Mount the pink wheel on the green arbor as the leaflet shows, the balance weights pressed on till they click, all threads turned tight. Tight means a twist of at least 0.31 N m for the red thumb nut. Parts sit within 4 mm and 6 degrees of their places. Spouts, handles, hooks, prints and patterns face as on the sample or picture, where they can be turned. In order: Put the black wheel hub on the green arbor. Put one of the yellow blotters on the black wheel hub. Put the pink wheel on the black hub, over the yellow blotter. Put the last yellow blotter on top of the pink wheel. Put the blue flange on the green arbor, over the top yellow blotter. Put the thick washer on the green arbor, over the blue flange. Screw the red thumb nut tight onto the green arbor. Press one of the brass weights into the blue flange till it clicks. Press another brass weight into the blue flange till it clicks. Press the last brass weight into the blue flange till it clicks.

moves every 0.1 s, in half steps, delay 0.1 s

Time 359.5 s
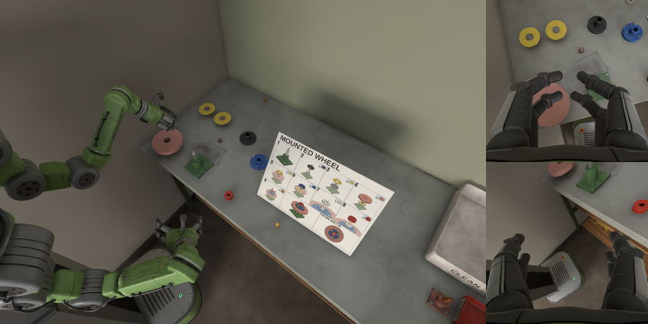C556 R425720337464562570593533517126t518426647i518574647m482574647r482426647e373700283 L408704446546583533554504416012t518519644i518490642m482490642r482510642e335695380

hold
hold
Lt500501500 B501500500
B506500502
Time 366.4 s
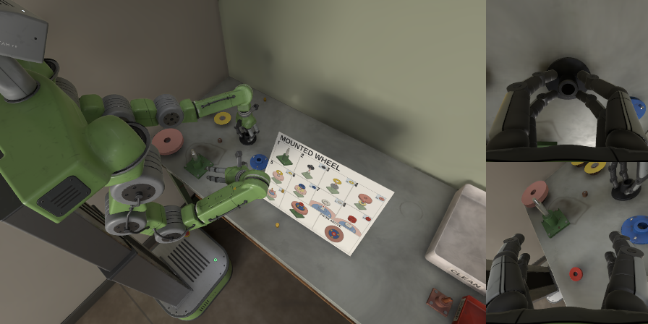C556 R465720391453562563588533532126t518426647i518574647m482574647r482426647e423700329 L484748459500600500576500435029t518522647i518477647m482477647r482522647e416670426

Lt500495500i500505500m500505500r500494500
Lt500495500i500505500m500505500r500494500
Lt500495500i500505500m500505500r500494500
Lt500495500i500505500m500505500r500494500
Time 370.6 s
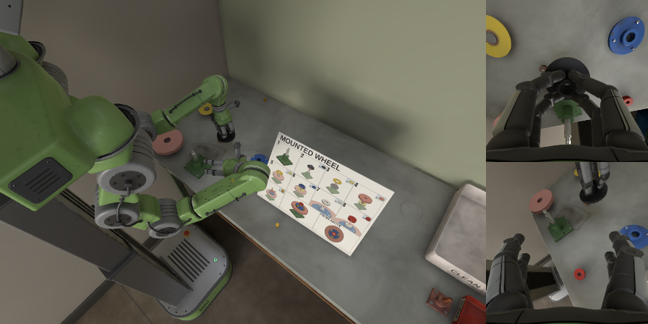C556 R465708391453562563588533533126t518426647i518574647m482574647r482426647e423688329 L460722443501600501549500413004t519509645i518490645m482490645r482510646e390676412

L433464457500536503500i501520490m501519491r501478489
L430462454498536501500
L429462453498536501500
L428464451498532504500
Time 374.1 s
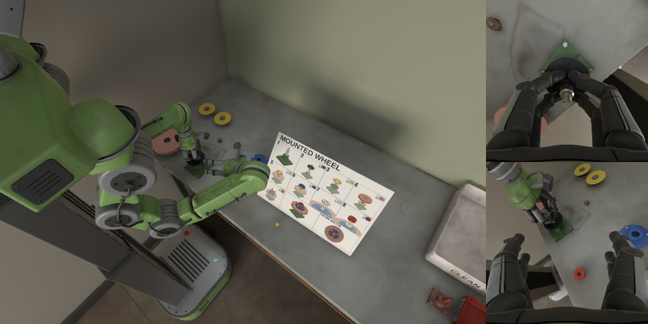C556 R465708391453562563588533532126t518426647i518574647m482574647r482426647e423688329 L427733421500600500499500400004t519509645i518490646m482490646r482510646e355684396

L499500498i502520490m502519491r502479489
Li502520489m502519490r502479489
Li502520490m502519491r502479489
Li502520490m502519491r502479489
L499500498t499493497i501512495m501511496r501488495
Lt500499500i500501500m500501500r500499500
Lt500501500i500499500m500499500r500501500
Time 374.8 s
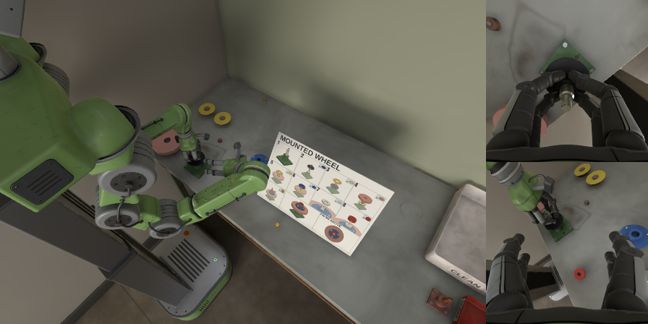C556 R465708391453562563588533532126t518426647i518574647m482574647r482426647e423688329 L427734421500600500499500400004t519510645i518489646m482489646r482510646e355685396

Lt500501500i500499500m500499500r500501500
Lt500502499i500499499m500499499r500501499
Lt500502499i500498499m500498499r500502499
Lt500509500i500492500m500491500r500510500
Lt499513501i500488501m500488501r500513501
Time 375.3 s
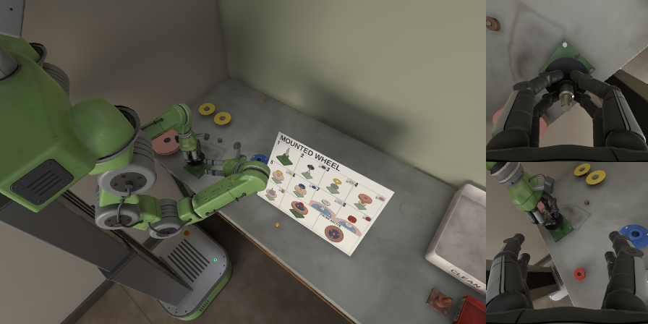C556 R465708391453562563588533532126t518426647i518574647m482574647r482426647e423688329 L427734421500600500499500400011t519513645i518486645m482486645r482513646e355685396

Lt499509501i500489501m500488501r500510501
Lt500503501i500496501m500496501r500504501
hold
Lm500502500r500499500
Li500501500
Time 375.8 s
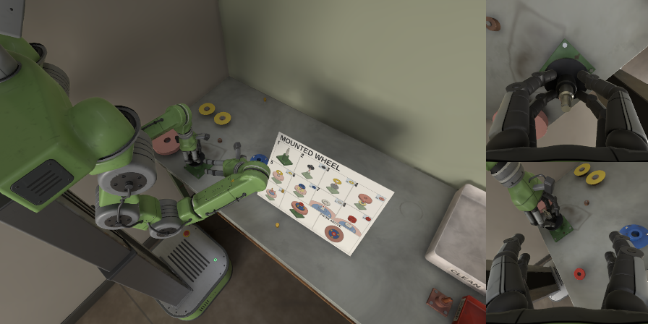C556 R465708391453562563588533532126t518426647i518574647m482574647r482426647e423688329 L427734421500600500499500400030t519523647i518477647m482476647r482523647e355685396

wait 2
E500507
E499526
E498551
E497565
E498559
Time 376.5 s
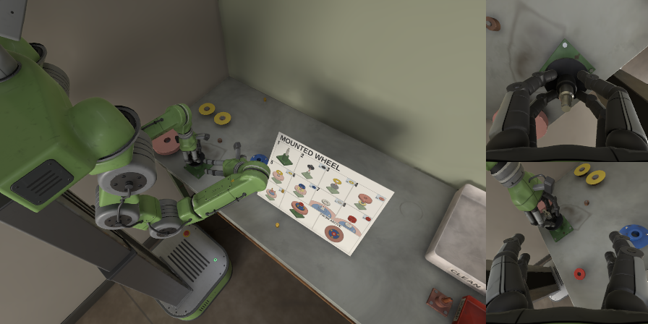C556 R465708391453562563588533532126t518426647i518574647m482574647r482426647e423688329 L427734421500600500499500400030t519523647i518477647m482477647r482523647e355685396

hold
hold
hold
hold
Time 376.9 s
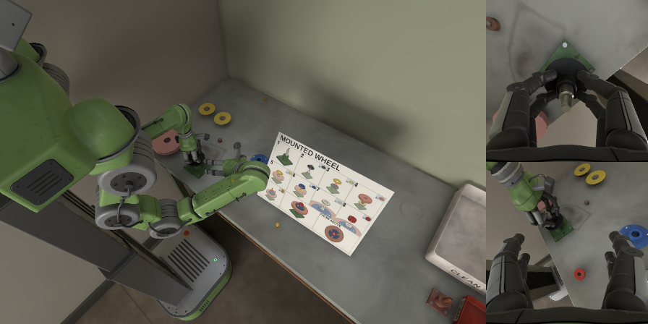C556 R465708391453562563588533532126t518426647i518574647m482574647r482426647e423688329 L427734421500600500499500400030t519523647i518477647m482477647r482523647e355685396

hold
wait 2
L499474498t500505500i500495500m500495500r500505500
L499446498t500511500i500490500m500490500r500510500
L498424501t500515500i500485500m500485500r500515500
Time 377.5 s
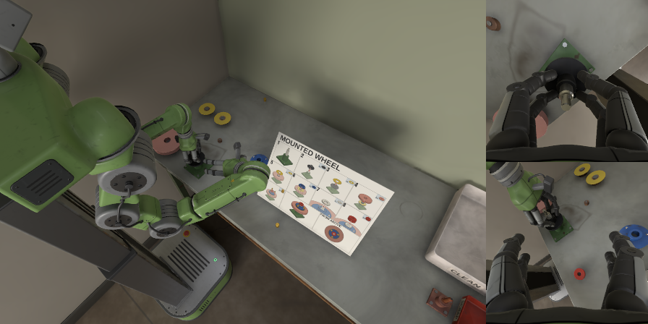C556 R465708391453562563588533532126t518426647i518574647m482574647r482426647e423688329 L427732421500600500499500400032t519524647i518476647m482476647r482524647e355684396

L498420510t500515500i500484500m500484500r500516500
L499440533500498500500
L499470557500494503500e522472513
L502498582500492503500e530484522
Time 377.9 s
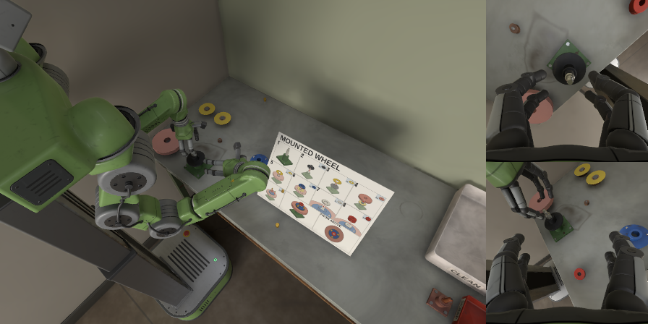C556 R465708391453562563588533532126t518426647i518574647m482574647r482426647e423688329 L427717424501600500499500400067t519542647i518459647m482459647r482541647e358677397

L502514601500490500500
L505526607502486499500
L510528607502484499500
L519530605503484500500
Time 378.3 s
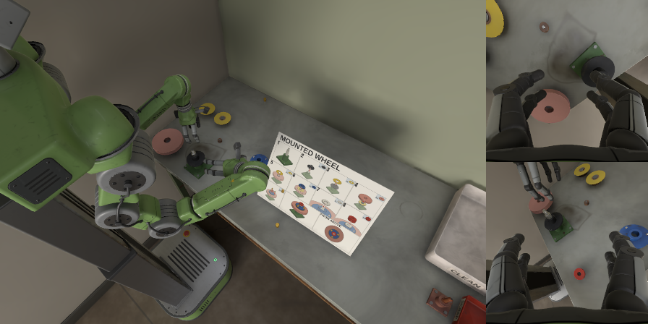C556 R465708391453562563589533532126t518426647i518574647m482574647r482426647e423688329 L428719444500600499507499400070t519543647i518457647m482457647r482543647e365675404

L529530601503484500500
L541528597502482499500
L550528594503482497500
Re500498500 L557528588504484499500e562488566
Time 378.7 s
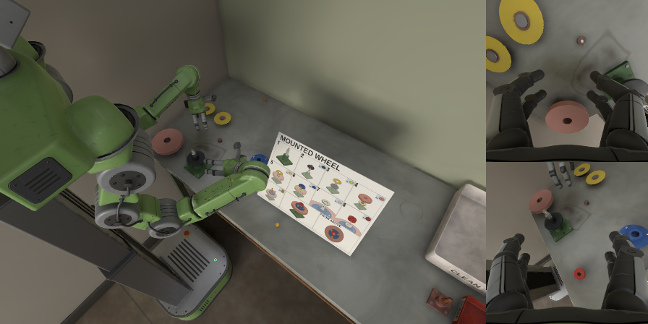C556 R465708391454562563589533532126t518426647i518574647m482574647r482426647e423688329 L434726466499600499520499402070t519543647i518457647m482457647r482543647e377675417

L559528581504486499500
L556524568503490497500
L548524559503492497500
L536526545503494497500
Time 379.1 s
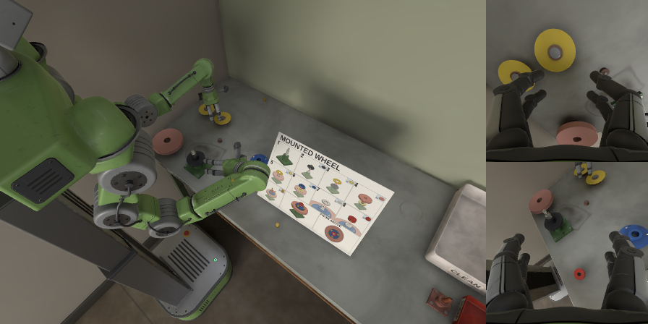C556 R465708392453562563589533532126t518426647i518574647m482574647r482426647e423687329 L446732483499600499530499404070t519543647i518457647m482457647r482543647e390670431

L526526530503496497500
L513524515
L504520505
L499512498
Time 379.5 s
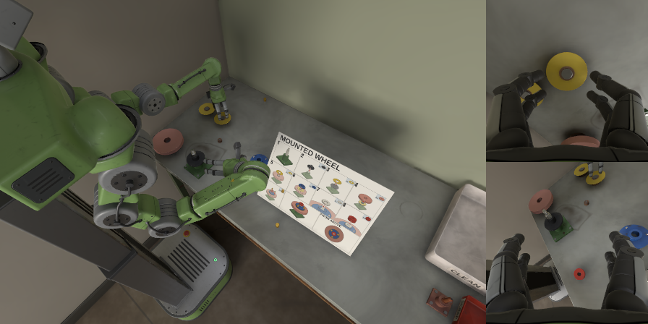C556 R465708391453562563589533532126t518426647i518574647m482574647r482426647e423687329 L452737491499600499533500405070t519543647i518457647m482457647r482543647e397665438

hold
L499500496
hold
L499502498
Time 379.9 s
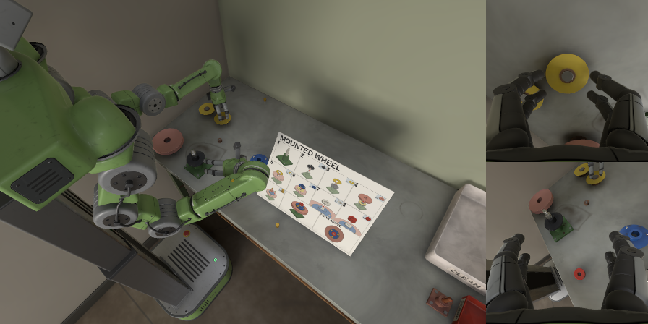C556 R465708391453562563589533532126t518426647i518574647m482574647r482426647e423687329 L452739491500600500533500405070t519543647i518457647m482457647r482543647e397665438

L499510498
L499518496
L499524496
L499526498
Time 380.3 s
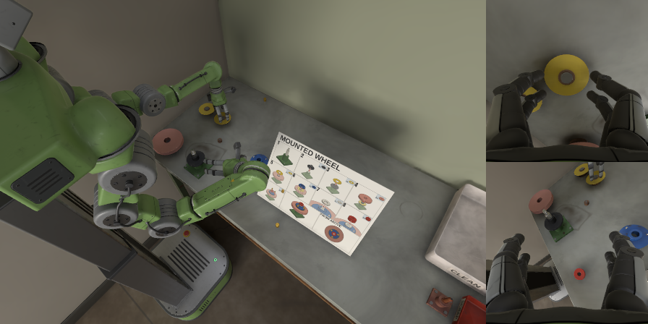C556 R465708391453562563588533532126t518426647i518574647m482574647r482426647e423687329 L452742491500600500533500405070t519543647i518457647m482457647r482543647e397666438

L499522498
L497512500
L497504500
L499500498
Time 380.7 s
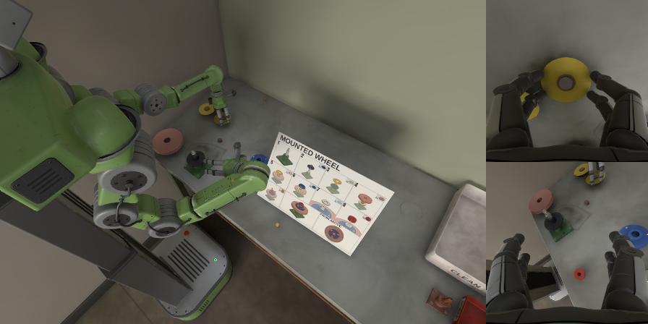C556 R465708391453562563588533532126t518426647i518574647m482574647r482426647e423687329 L452746491500600500532500405070t519543647i518457647m482457647r482543647e398666439

hold
hold
Lt500495500i500505500m500505500r500495500
hold
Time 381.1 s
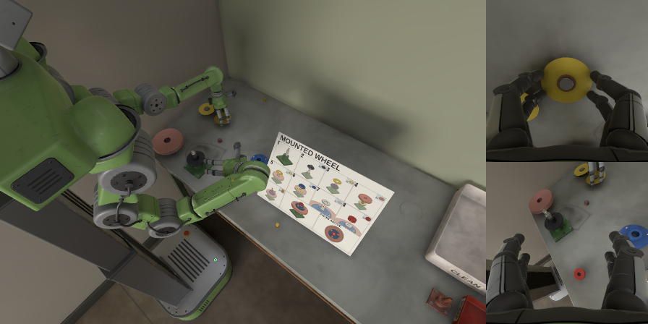C556 R465708391453562563588533532126t518426647i518574647m482574647r482426647e423687329 L453746491500600500533500405070t519543647i518457647m482457647r482543647e398666439

hold
hold
Li500503500m500503500r500497500
Lm500504500
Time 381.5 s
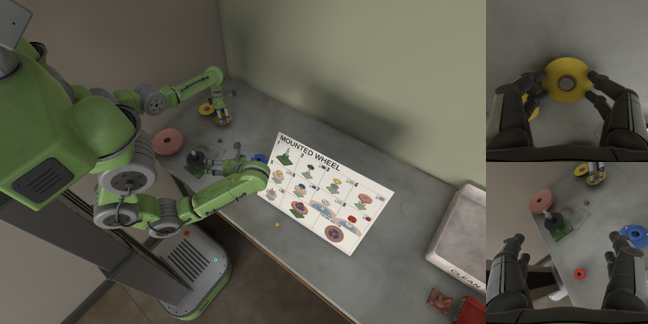C556 R465708391453562563588533532126t518426647i518574647m482574647r482426647e423687329 L453746491500600500533500405062t519538647i518461647m482461647r482539647e398666439

Li500504500m500505500r500496500
Lr500496500
hold
Li500500499m500501499
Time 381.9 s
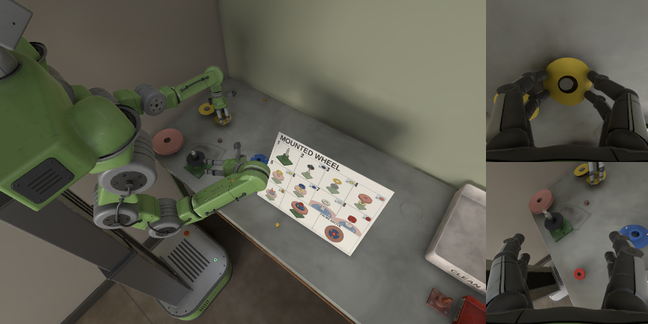C556 R465708391453562563588533532126t518426647i518574647m482574647r482426647e423687329 L453746491500600500533500405059t519538647i518463647m482463647r482538647e398666439

Li500499499m500499499
Li500498499m500498499r500498499
L497496497
L494482490
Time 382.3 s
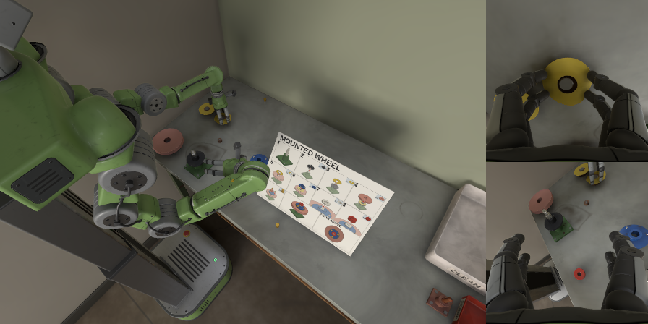C556 R465708391453562563588533532126t518426647i518574647m482574647r482426647e423687329 L453746491500600500533500405061t519538647i518461646m482462646r482538647e398666439

L489464478500502500500
L480454452500504500500i500502501m500502501r500499500
L471450427500508500500
L466452411498510501500
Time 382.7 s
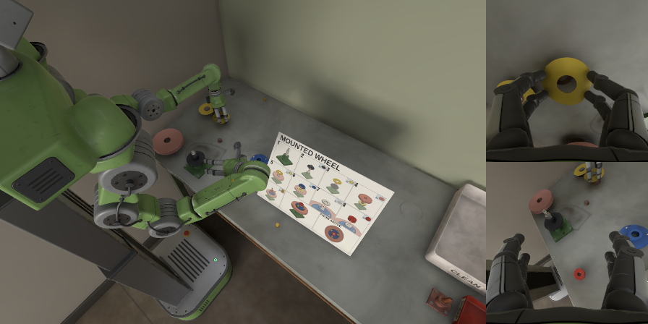C556 R465708392453562563588534532126t518426647i518574647m482574647r482426647e423687329 L451740486500600500531500405062t519538647i518460646m482461646r482538646e394669433

L464452407498512501500i500503500m500503500e454526437
L464456407498514501500i500504500e455524441
L464456407498516501500m500503500r500498501
L466456405498518501500
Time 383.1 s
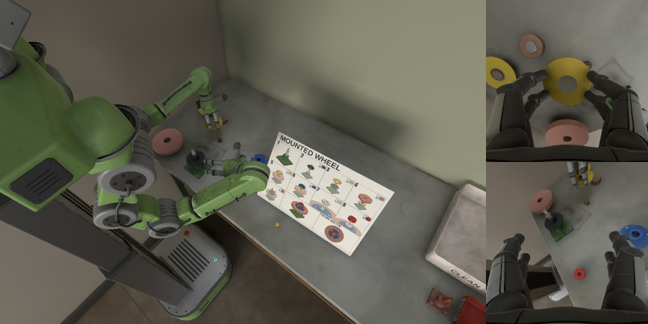C556 R465708391453562563588533533126t518426647i518574647m482574647r482426647e423687329 L443730467501600501523501403060t519538647i518462647m482462647r482538647e383676419

L464456407497518503500i500499499m500499500r500499500
L464456407497516503500i500498499
L464456407498516501500m500498499r500500499
L466460408498514501500
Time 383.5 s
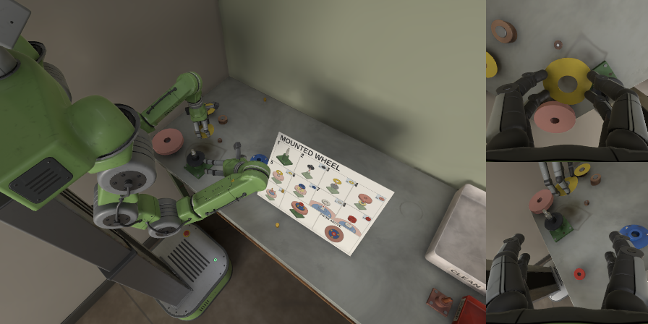C556 R465708391453562563588534533126t518426647i518574647m482574647r482426647e423687329 L436720447501600501511501401061t519538647i518462647m482462647r482539647e372676407

L468466414497512503500i500501500
L472474421497508503500i500503500m500501500r500498500
L474486433498506501500
L481504450498506501500e467486483
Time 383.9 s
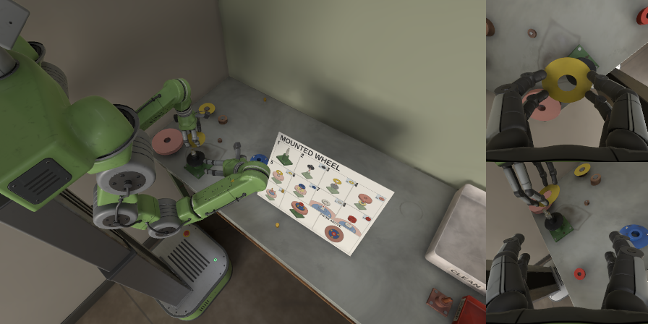C556 R465708391453562563588533533126t518426647i518574647m482574647r482426647e423687329 L430713429500600501502501400061t519538647i518461646m482461646r482540647e362672399

L487520469i500502500m500501501r500497500e478494490
L493522485m500502501r500496500
L498518494497500500500i500503501r500495500
L499510498
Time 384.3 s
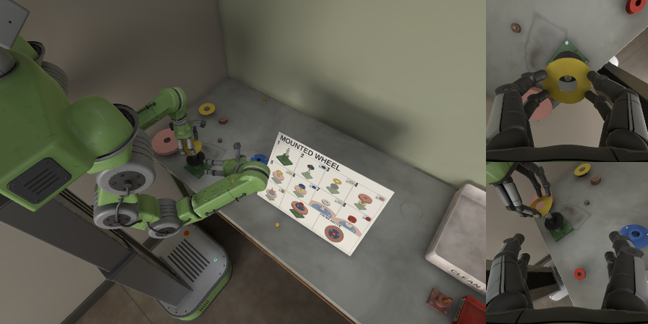C556 R465708391453562563588533532126t518426647i518574647m482574647r482426647e423687329 L427716422500600501499501400061t519538647i518461647m482462647r482539647e356671397

L497506500i500503500m500501499
Lm500500499
hold
hold
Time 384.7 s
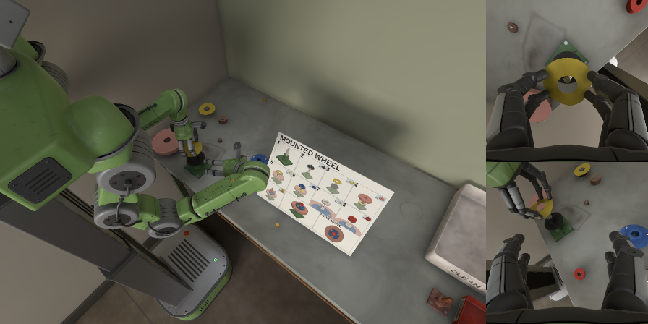C556 R465708391453562563588533532126t518426647i518574647m482574647r482426647e423687329 L427717421500600500499500400059t519538647i518463647m482462647r482538647e356672396

L499504498i500499499r500500499
L499510498t499500500i500498499r500501499
L499520498r500501499
L499528498m500501501
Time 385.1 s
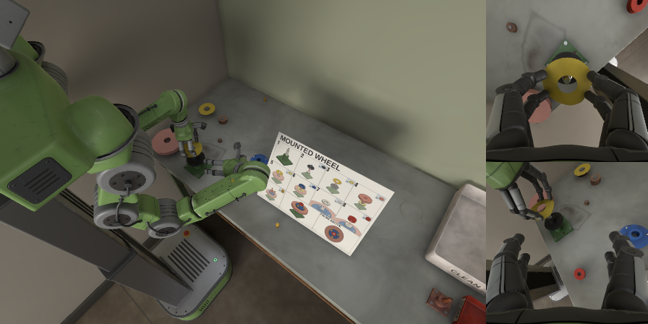C556 R465708391453562563588533532126t518426647i518574647m482574647r482426647e423687329 L427718421500600500499500400061t519538647i518461646m482462646r482539647e356672396

L499534498i500501500m500502501r500498500
L497536500t501500500r500497500
L497536500
L499534498
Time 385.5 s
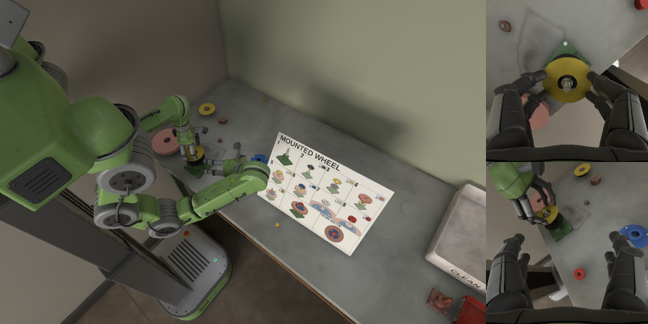C556 R465708391453562563588533532126t518426647i518574647m482574647r482426647e423687329 L427725421500600500499500400061t518538647i518461646m482462647r482540646e355675396

L499530498
L499526498
L497518500m500500499r500499500
L497512500i500502501m500499499r500499501
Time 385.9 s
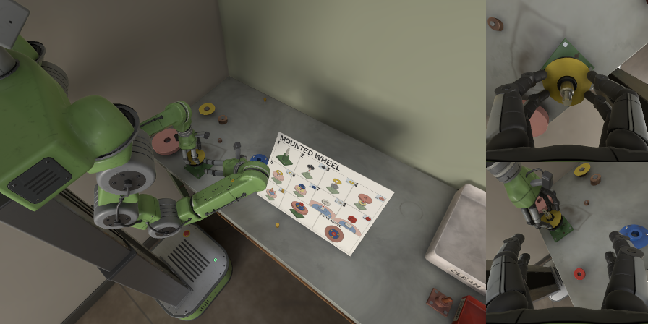C556 R465708391453562563588533532126t518426647i518574647m482574647r482426647e423687329 L427732421500600500499500400061t519538647i518461646m482462647r482538646e355678396

Lm500498499r500498501
Lm500500499
Li500503500r500497500
Lm500501500
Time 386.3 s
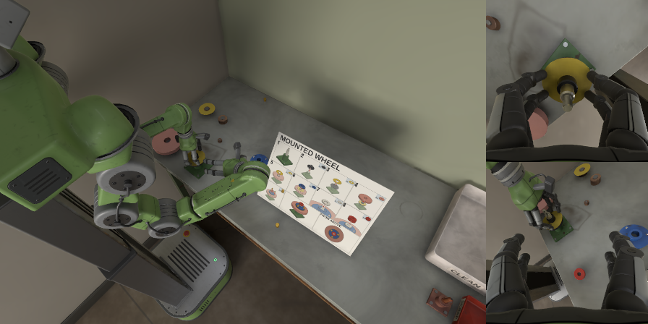C556 R465708391453562563588533532126t518426647i518574647m482574647r482426647e423687329 L427734421500600500499500400061t519538647i518461647m482461646r482539647e354678396

Li500502500m500501501r500498500
Lt500510501i500492501m500492502r500508501
Lt500532498i500469498m500469499r500530498
Lt500550489i500449489m500449490r500551489
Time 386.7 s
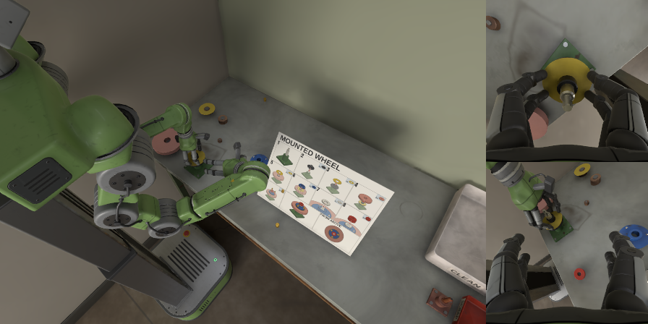C556 R465708391453562563588533532126t518426647i518574647m482574647r482426647e423687329 L427734421500600500499500400064t519540647i518460648m482460647r482540648e354678396

Lt500547482i500447481m500448481r500553481
Lt500531482i500465482m500465482r500536482
Lt500514490m500484489
Lt500508493
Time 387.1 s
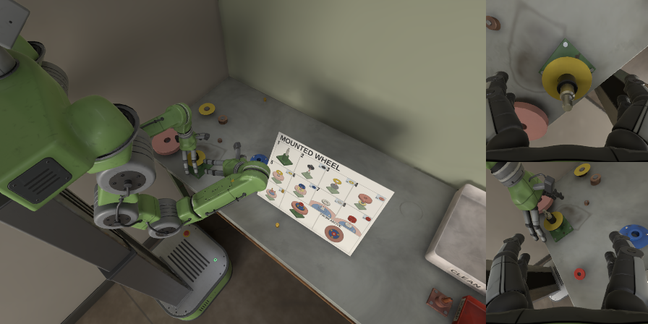C556 R465708391453562563588533532126t518426647i518574647m482574647r482426647e423687329 L427734421500600500499500400126t519591635i518403633m482403633r482597633e354678396

Lt499506494
Lt499502497
L497498500t500499501i500503502m500503502r500497502
L490486501502498499500t500495504i500506503m500509505r500490505
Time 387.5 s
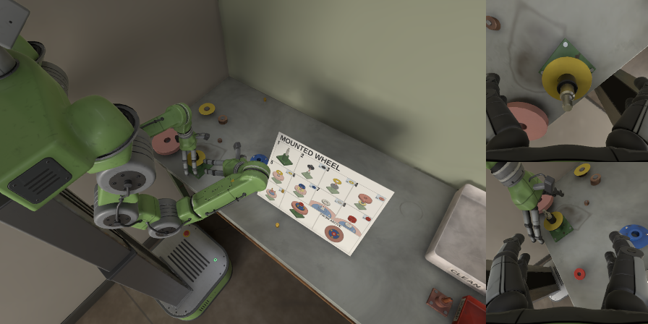C556 R465708391453562563588533532126t518426647i518574647m482574647r482426647e423687329 L427734421500600500499500400126t518600628i518400630m482398629r482602629e354678396

L479474503503494500500i500506503m500505503r500489506
L457474508504480499500t500495504i500506503m500505503r500495503
L438482514506468498500t500495504i500504502m500505503r500498502
L432490513506462498500t500496504
